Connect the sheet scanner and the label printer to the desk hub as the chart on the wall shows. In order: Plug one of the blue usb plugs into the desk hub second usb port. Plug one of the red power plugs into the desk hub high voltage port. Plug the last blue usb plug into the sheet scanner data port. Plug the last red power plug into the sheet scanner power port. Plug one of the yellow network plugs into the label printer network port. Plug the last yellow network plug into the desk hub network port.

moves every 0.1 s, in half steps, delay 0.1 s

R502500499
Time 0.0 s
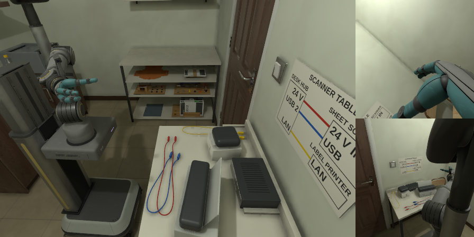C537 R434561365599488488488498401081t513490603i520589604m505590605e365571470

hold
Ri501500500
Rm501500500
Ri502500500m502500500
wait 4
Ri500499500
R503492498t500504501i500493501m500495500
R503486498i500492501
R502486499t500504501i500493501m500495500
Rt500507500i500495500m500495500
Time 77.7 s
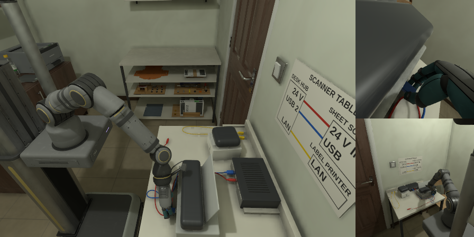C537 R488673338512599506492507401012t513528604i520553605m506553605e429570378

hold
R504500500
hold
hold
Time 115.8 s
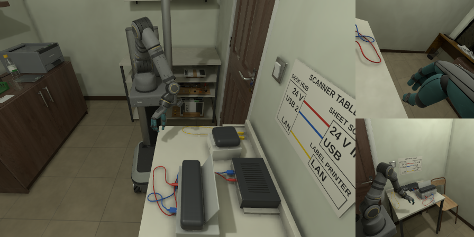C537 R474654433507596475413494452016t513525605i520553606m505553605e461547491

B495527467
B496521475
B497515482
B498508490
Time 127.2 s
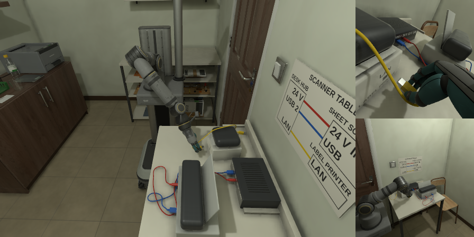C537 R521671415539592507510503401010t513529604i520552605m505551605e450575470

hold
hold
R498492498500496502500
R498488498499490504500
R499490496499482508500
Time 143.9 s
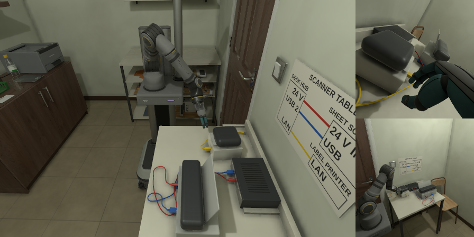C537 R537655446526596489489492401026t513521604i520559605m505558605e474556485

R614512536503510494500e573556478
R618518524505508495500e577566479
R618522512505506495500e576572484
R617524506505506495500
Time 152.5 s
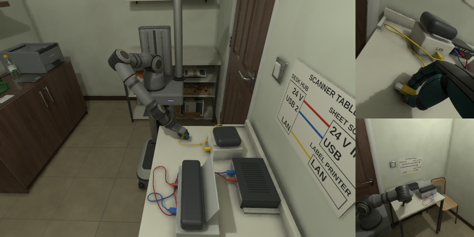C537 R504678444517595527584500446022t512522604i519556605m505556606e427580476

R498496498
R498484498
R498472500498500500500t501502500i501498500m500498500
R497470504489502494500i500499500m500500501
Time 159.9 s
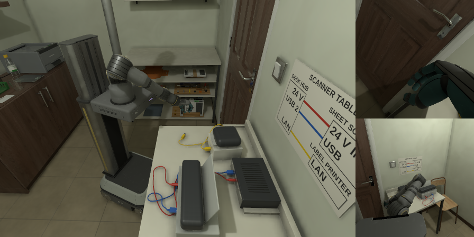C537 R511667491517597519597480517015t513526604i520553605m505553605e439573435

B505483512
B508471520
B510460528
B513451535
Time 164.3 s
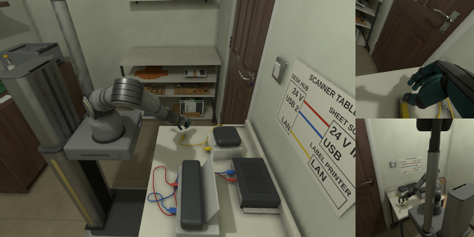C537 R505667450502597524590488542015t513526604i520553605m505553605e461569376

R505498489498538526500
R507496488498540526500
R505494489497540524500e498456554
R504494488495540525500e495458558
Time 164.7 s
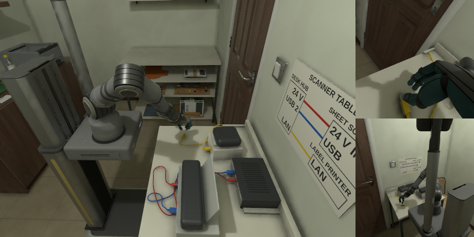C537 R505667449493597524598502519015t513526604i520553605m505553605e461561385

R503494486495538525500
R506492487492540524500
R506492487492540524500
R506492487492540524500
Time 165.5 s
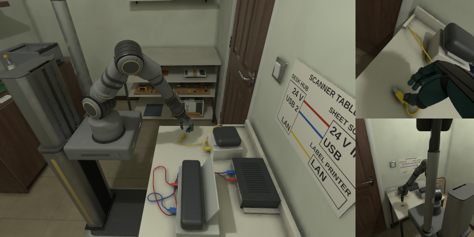C537 R506665444477594523591530472015t513526604i520553605m505553605e460553400

R500520493494520513500
R501526494496512508500
R501522497
R502510499498502501500
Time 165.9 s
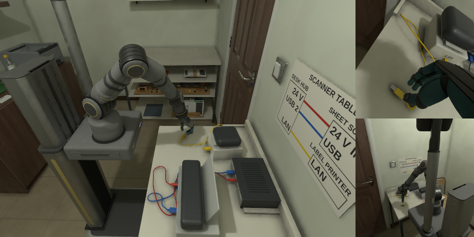C537 R506668443472593523585536461015t513526604i520553605m505553605e464557400

hold
hold
R499516498500502500500
R499532498500506500500
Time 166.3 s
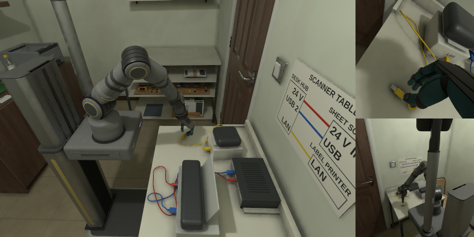C537 R506669443472593523584536460015t513526604i520553605m505553605e464557400

R499538498
R499532498
R501522497
R500514500
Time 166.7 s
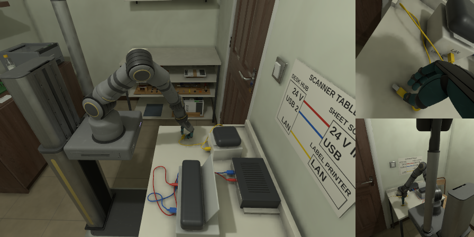C537 R506675443472593524583536458015t513526604i520553605m505553605e468561402

R497508502
R491504504
R488502503
R489500505499500498500
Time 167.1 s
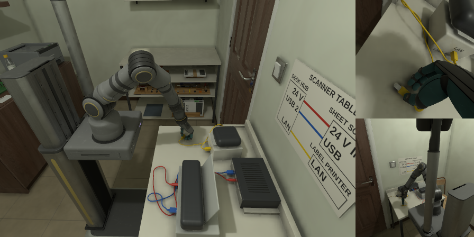C537 R505677444472593524583536458015t513526604i520553605m505553605e468561403

R489504505494500487500
R489508505488500474500
R488508503481500464500
R491504504482500462500
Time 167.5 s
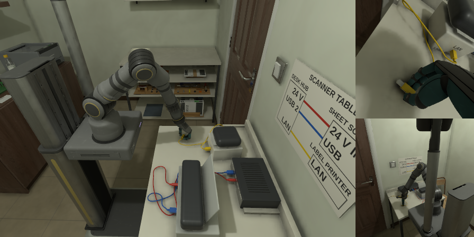C537 R503678444481596519586526456015t513526604i520553605m505553605e468560408

R493500504487500473500
hold
hold
Rt500502500i500498500m500498500
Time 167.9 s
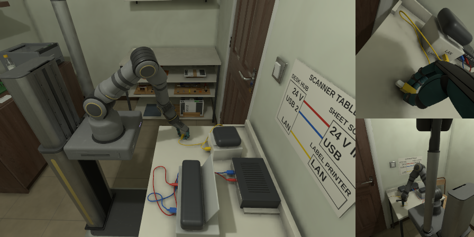C537 R503678445495599512589509455015t513526604i520553605m505553605e469561412

Rt500504500i500496500m500496500
Ri500496500m500495500
Rt500499500i500495500m500501500
Rt500501500i499500500m500499500
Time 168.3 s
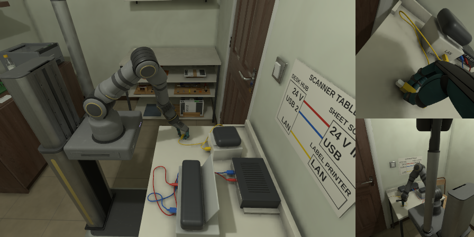C537 R503678445495599512589510455011t513527605i520550605m505551606e469561412

Rt501509498i499497499m500496498
Rt502517494i499495497m499492496
Rt502521492i499491496m499490495
hold
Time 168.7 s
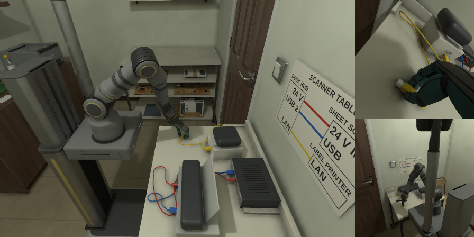C537 R503678445495599512589510455008t513529604i520550605m505550605e469561412

R502492499t501518493i498490497
R502484499
R500468500
R499458498
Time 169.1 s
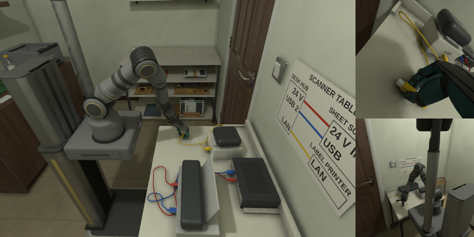C537 R503677445495599512589510455008t513529604i520550605m505550605e468559412

R501454497
R501458497
R502472499
hold
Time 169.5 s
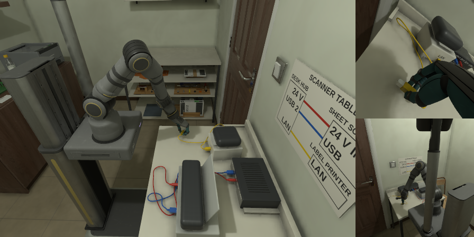C537 R503669445495599512589510455008t513529604i519549605m505550605e462553411

hold
hold
hold
R499516498500498493500
R499532498499498488500
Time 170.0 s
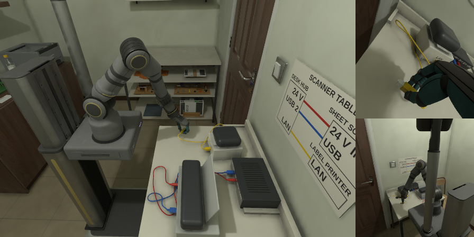C537 R503668445495599512589510455008t513529604i519549605m505550605e462554412

R497546499499496484500
R497546499499498484500
R497538499499498488500
R499526498t501514495i499493497m500493497
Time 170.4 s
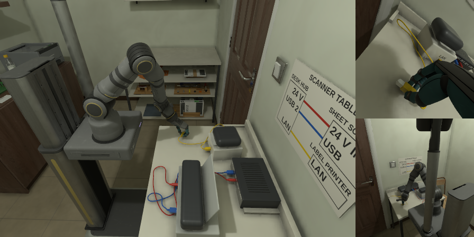C537 R503676445504599511590501457008t513529604i519549605m505550605e469561414

Rt500505498i500497499m500498499
Rt500499500i500501500m500501500
R500500500t500499500i500501500m500501500
Rt500499500i500502500m500502500
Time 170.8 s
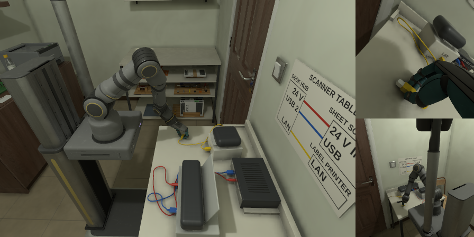C537 R503678445505599511590500457011t513528604i520551605m505551605e470562414

Rt500498500i500502500m500502500
Rt500497500i500504500m500504500
Rt500497500m500502500
hold
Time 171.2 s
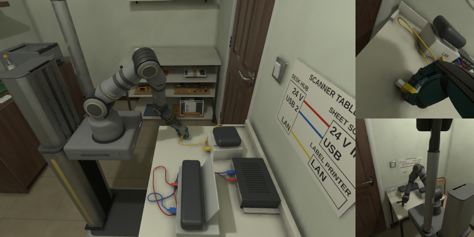C537 R503678445505599511590500457016t513525604i520554605m505554605e470562414

Rm500501500
R502496499t500499500
R502484499
R501472497501500502500t500501500i500498500m500498500
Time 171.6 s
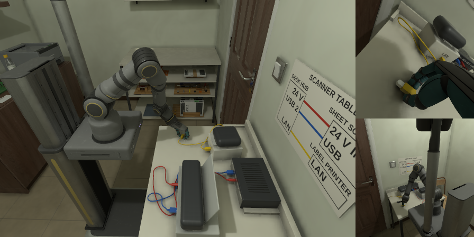C537 R503678445505599511590500457019t513524604i520555605m505556605e469562414

R504468495504500514500t501505499i500497499m500498499
R509472492508500526500t500502500i500498500m500498500e471468474
R514476493511500536500t500504499i500498499m500498499
R514478493514500536500t501510497i499495499m500495499
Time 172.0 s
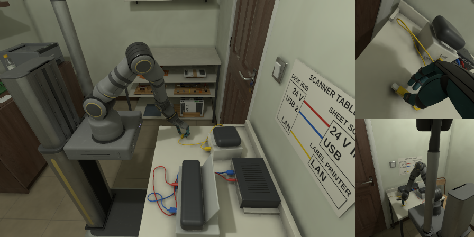C537 R504673444493599515589512457014t513527604i520553605m505553605e465556410

R516478495515498538500t500501500i500499500m500499500
R516480495516498535500t501506498i500497499m500497499
R512484497511498524500t499494502i501503501m500503501
R505492497506500513500
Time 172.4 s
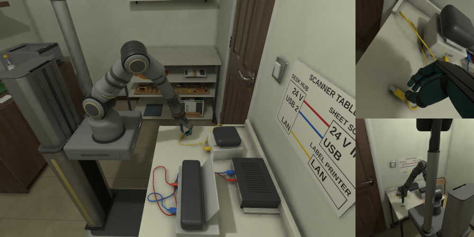C537 R506669444474594523585534459006t513532603i520550604m505551604e463555405

Rt499494502
hold
hold
R498518501496494493500
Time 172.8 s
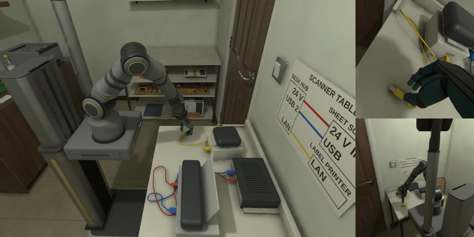C537 R505669444472593524584536460015t512526604i520553605m505553605e463555404

R497536502493490486500
R497542502
R498534501
R500522500
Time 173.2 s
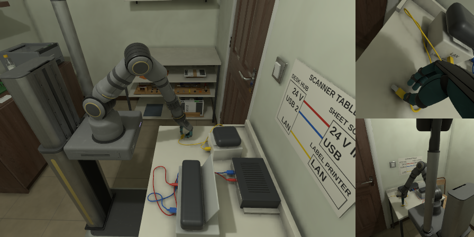C537 R505675444477595520588529462015t512526604i520553605m505553605e466557408

R500516500
hold
hold
Rt501502500
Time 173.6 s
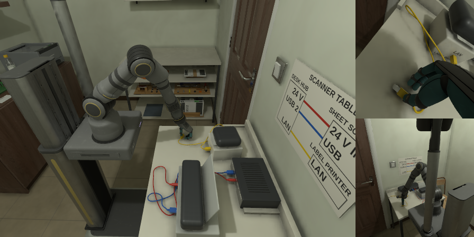C537 R505677444477595520588529462017t512524605i520553605m505553605e467559408

hold
hold
R496502501t501503499
R492502503t501504499
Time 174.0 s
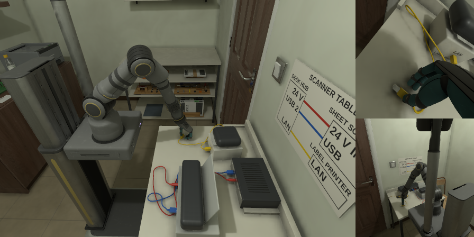C537 R505677444477595520588529462017t512524605i520553605m505553605e467559408

R488504503
R486504504498500497500
R486508504493500486500
R488510503487500473500
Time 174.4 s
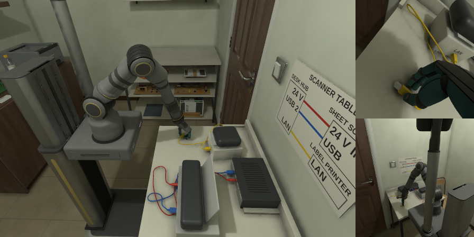C537 R503677445479596518589527462015t513525604i520553605m505553605e467558410

R489510502483500463500
R493508504485500462500
R493502504490500471500t500502500
R497502502
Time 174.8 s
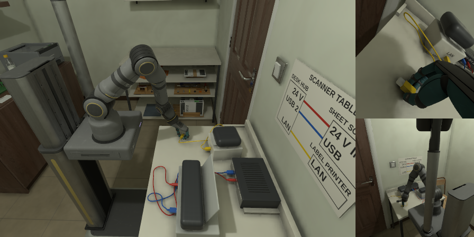C537 R502679445499600509592504461014t513526604i520553605m505553605e469561415

hold
Rt499500500m500498501
Rt499499500m500496501
hold
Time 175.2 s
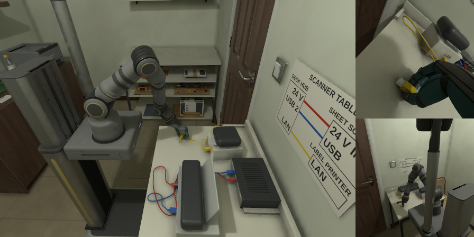C537 R502679445502600509592502460014t513526604i520553605m505552605e469561416

hold
Rt501508498i499496499m500498498
Rt501516495i499493498m500495497
R500500500t502521492i498490497m500492496
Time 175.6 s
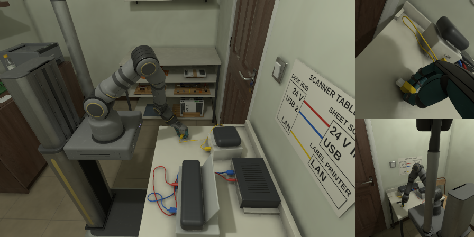C537 R502679445502600509592502460011t513528604i520552605m505551605e469561416

R500492500t502519493
R500484500m499491496
R500470500
R502458499
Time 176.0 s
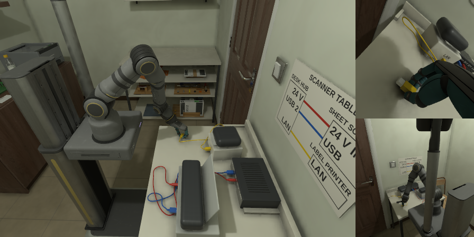C537 R502676446502600509592502461010t513529604i519551605m505551605e467559416

R502454499
R501458497
R499472498
hold
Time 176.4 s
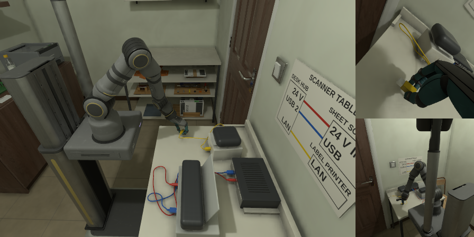C537 R502669446502600509592502460010t513529604i519551605m505551605e461553415

hold
hold
R500520500486500493500
R499540503475500488500
R499552503475500488500
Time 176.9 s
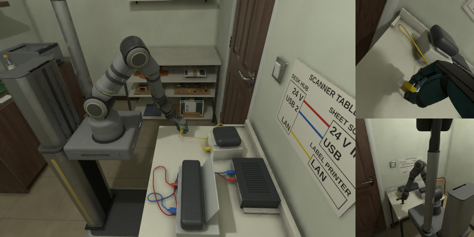C537 R502670445504600505592499460010t513529604i519551605m505551605e464556418

R499546503
R499532498
R499520498
R501512497
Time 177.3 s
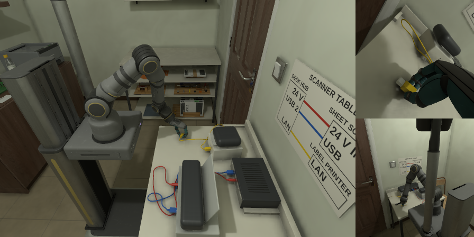C537 R502678446508600496592491461010t513529604i519551605m505551605e470563422

Rt501518493m500492497
R502506499
R502504499
R502498499
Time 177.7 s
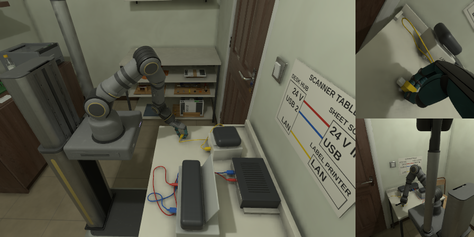C537 R502679446508600497592491461010t513529604i519551605m505551605e470563422

R501486497
R501466497
R499448498
R499456498
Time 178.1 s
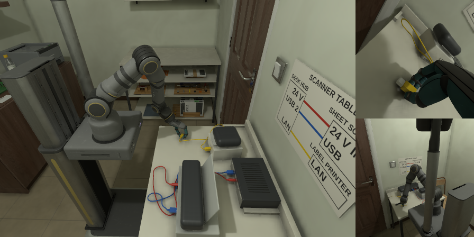C537 R502675445508600497592492461010t513529604i519551605m505551605e467559421

hold
hold
R502500499
hold
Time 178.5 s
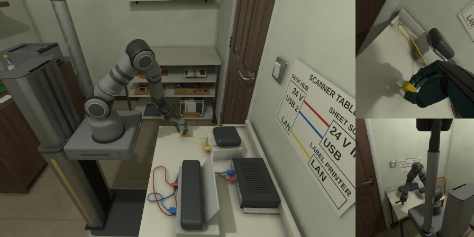C537 R502671445508600497592491461010t513529604i519551605m505551605e465557421

R501500497
R505496485505504497500
R509492470509508496500
R514488448516514495500e489486462
R518486433520520494500
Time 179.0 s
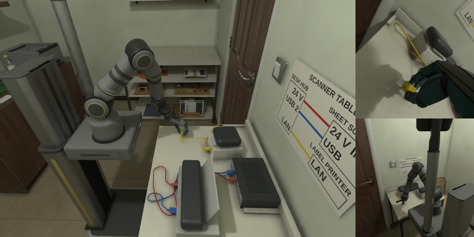C537 R503670442510600501590491457010t513529604i519551605m505551605e464555418

R524486410522526493500
R532484393522532493500
R540486383517538493500
R546488381513542494500
